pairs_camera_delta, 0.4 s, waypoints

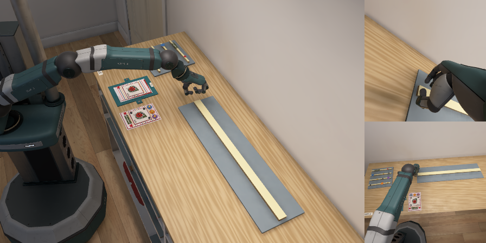R 56 -113 1494, -1 68 73, 99 -11 11, 9, tips 17 30 106, 18 64 108, 6 43 74. Base. Camera 1063, 0 -68 -73

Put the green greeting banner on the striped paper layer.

position x=+0 y=+1 z=+0 rotation rx=-0.1 ry=+0.0 rz=+0.0 grip=-1 thumb thumb_x=+0 thumb_y=+0 thumb_z=+0 index index_x=+0 index_y=+0 index_z=+1 middle middle_x=+0 middle_y=+0 middle_z=+0 | base forward=-94 left=+0 turn_left=+0.2
